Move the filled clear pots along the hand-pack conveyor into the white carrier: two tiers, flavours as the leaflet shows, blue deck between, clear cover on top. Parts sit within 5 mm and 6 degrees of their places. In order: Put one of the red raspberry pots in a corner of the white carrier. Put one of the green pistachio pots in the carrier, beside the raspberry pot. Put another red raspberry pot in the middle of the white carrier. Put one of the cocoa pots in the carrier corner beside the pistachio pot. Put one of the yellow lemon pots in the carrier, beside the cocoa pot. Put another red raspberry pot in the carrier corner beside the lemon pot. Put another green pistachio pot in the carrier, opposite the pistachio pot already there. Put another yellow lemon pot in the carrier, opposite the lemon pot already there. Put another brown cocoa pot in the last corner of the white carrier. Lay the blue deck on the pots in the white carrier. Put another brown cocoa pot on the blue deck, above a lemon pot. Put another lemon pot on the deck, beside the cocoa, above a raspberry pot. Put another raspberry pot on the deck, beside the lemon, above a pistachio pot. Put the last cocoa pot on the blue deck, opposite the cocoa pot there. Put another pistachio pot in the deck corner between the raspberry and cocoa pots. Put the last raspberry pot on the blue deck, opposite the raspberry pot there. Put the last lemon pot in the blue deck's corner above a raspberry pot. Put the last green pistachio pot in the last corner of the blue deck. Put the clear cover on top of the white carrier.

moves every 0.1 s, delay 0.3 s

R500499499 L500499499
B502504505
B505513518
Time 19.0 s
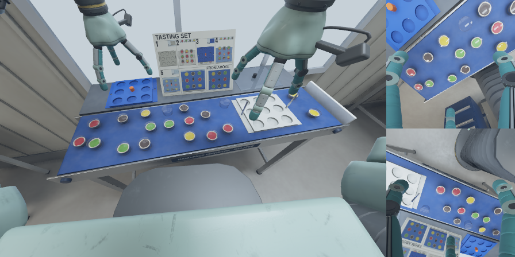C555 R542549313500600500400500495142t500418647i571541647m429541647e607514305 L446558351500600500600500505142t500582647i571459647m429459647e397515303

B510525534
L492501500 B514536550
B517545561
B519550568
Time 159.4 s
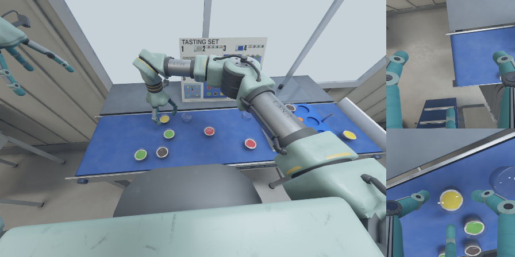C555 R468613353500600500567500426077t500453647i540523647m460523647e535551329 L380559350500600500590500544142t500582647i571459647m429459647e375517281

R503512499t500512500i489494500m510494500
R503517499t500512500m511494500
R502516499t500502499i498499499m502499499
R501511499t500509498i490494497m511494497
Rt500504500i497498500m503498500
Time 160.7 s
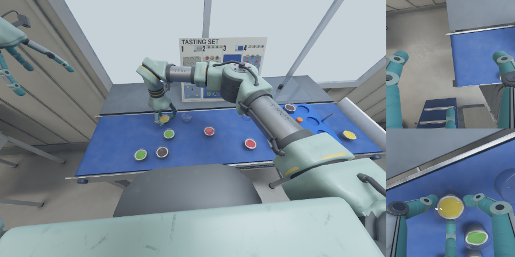C555 R469618353500600500567500426047t500468646i527516645m473516646e535554329 L380559350500600500590500544142t500582647i571459647m429459647e375517281

R531463501500502500500t500511497m514491495
R549465502500505500500
R565473503500509500500m515491494
R573480503499513500500
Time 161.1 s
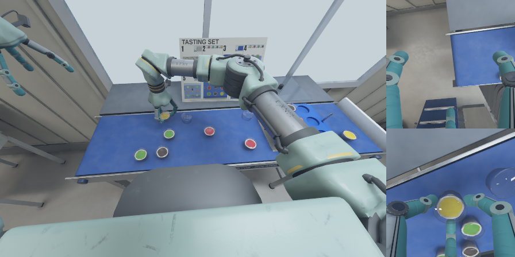C555 R472610353500600500567500426048t500467646i527516645m473516646e539548330 L380559350500600500590500544142t500582647i571459647m429459647e375517281

R577487502499515500500i487493495m514492494
R578491503499516500500e571501495
R578495502500516500500t500511497i487493496m513492495
R578497503500517499500
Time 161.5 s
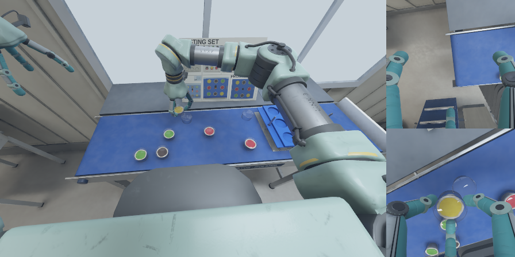C555 R493603354500600500558500418048t500467646i527515645m473516646e560544330 L380559350500600500590500544142t500582647i571459647m429459647e375517281

R578498503500517499500
R579497503500517499500
R579497503500516500500
R579497503500516500500t500510497i488494496m512492496
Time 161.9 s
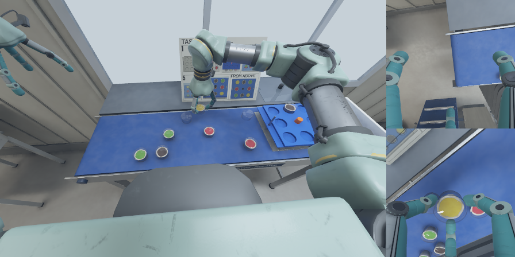C555 R517602355500600500542500409048t500467646i527516646m473516645e582544326 L379559350500600500590500544142t500582647i571459647m429459647e375517281

R579498503499517500500
R578498503499517500500
R578498503499517500500
R578498503500516500500
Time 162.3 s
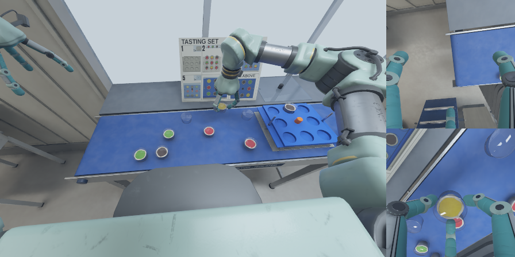C555 R541601355500600500525500403048t500467646i527516646m472516646e601544317 L379559350500600500590500544142t500582647i571459647m429459647e375517281

R578497503500516499500
R578497503500516499500
R578497503500515499500
R576499503500513500500
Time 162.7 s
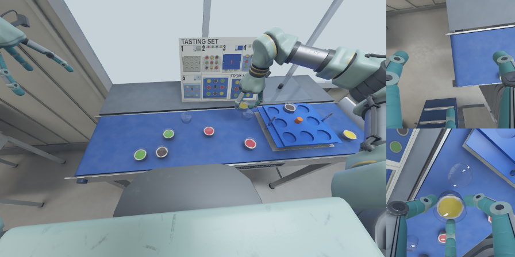C555 R566601356499600500507500400048t500467646i527516646m472516646e616544306 L379559350500600500590500544142t500582647i571459647m429459647e374517281

R570501503500509500500
R559504502
R542507501
R526509500
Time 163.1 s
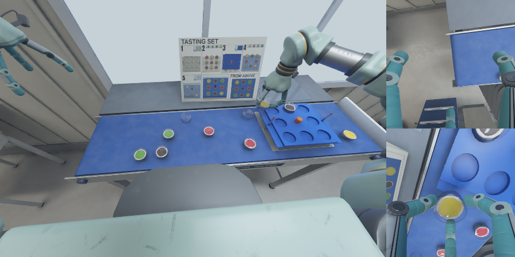C555 R592601357499600499491499400048t500467646i527516646m472516646e625544296 L379559350500600500590500544142t500582647i571459647m429459647e374517281

R512507499
R505504499
R501501499501500499500t500509497i489493496m512493496
hold
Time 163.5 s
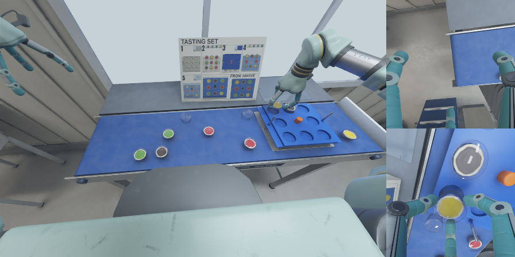C555 R600604357499600499490499400048t500467646i527516646m472516646e628545292 L379558350500600500590500544142t500582647i571459647m429459647e374517281

hold
hold
hold
Rt500510497i488493496m513492495
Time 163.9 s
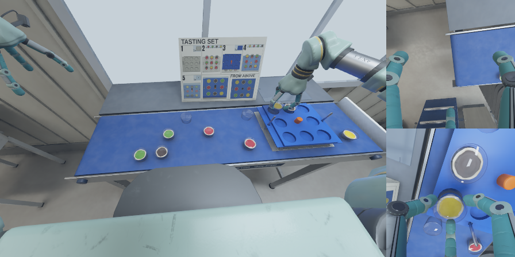C555 R601604357500600500490500400048t500467646i527516646m472516646e628545292 L379559350500600500590500544142t500582647i571459647m429459647e374517281

R499499499
R498499499
hold
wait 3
R500499498
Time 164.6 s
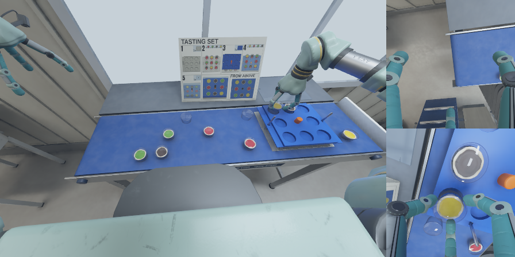C555 R600604357500600500490500400048t500467646i527515646m472516646e628545292 L379559350500600500590500544142t500582647i571459647m429459647e374517281

R500501498
R500504498
R500506498
R500506498
R500506498
R500505499
R500504499
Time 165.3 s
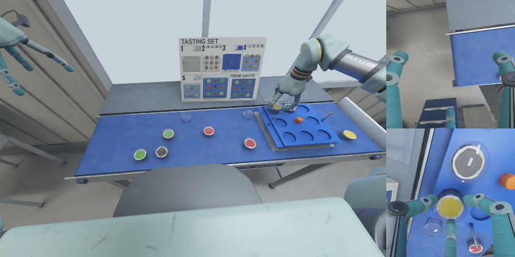C555 R600606357500600500490500400048t500467646i527515646m472516646e629546292 L379559350500600500590500544142t500582647i571459647m429459647e374517281

R500502499
hold
hold
hold
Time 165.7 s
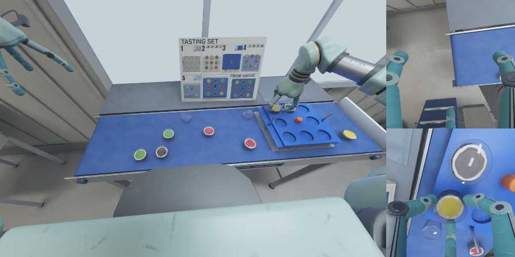C555 R600608357500600500490500400048t500467646i527515646m472516646e629547292 L379559350500600500590500544142t500582647i571459647m429459647e374517281

Rt500505498i494497498m506496498
Rt500501500i499500500m501500500
R500498499t500499500i501501500m499501500
R500497499t500497500i502501500m498501500
R500493499t500496500i503502500m497502500
R500488498t500492500i508504500m493504500
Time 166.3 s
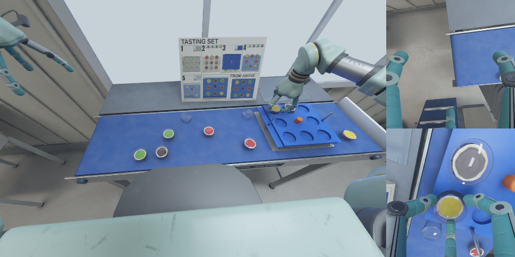C555 R600608357500600500490500400051t500466646i528516646m471517646e629547292 L379559350500600500590500544142t500582647i571459647m429459647e374517281

R498477498t500490500i510506500m490506500
R494468496t500491500
R480464493500500501500i506504501
R465467488m497501501
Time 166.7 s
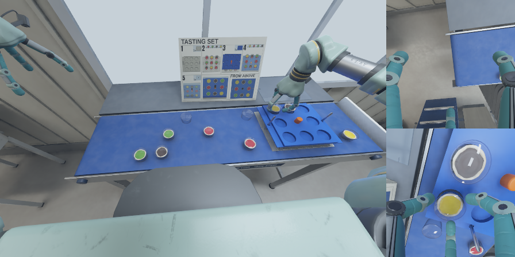C555 R600605357500600500490500400065t500458646i535520646m465520646e629546292 L379559350500600500590500544142t500582647i571459647m429459647e374517281

R450477483
R441487480
R435498478
R433505477
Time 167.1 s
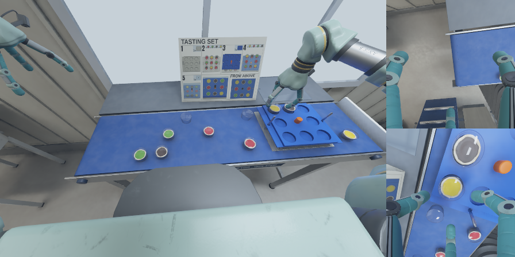C555 R589595354500600500490500400078t500453646i541524647m459523647e627542293 L379558350500600500590500544142t500582647i571459647m429459647e374517281

R432510477
R433513477
R433515477
R433516477
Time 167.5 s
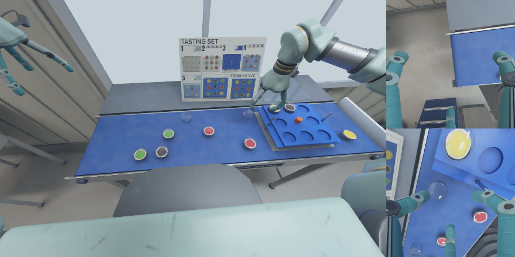C555 R571596349500600500490500400078t500453646i541524647m459523647e622543300 L379559350500600500590500544142t500582647i571459647m429459647e374517281

R433517476
R434517476
R435517477
R437517478
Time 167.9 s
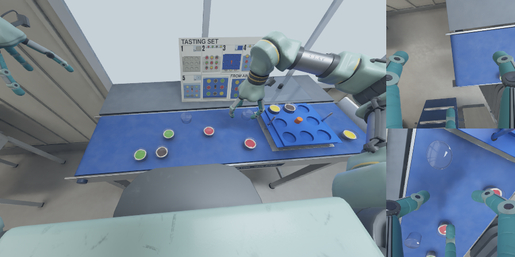C555 R549601342500600500490500400078t500453646i541524647m459523647e612547310 L379559350500600500590500544142t500582647i571459647m429459647e375517281

R444518480
R454518484
R469517488
R482514493
